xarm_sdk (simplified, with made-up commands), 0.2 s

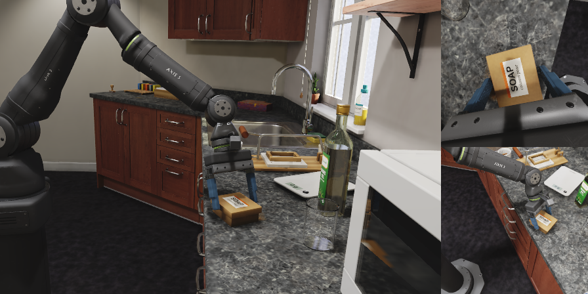R 578 -308 38, 10 -40 -91, -97 -24 0, 94. Camera 324 -1088 387, 25 93 -25, 97 -25 4
arm.set_servo_cartesian([577.6, -307.8, 37.8, 179.9, -24.6, -76.1])
arm.set_gripper_position(730)

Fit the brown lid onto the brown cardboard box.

arm.set_servo_cartesian([577.5, -307.3, 46.5, 179.9, -24.6, -76.0])
